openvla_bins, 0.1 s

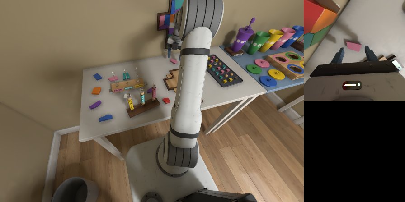R 152 -297 798, 0 57 82, 91 34 -24, 65. Camera 527, 0 -57 -82

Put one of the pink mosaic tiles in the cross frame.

129 130 131 130 124 122 151
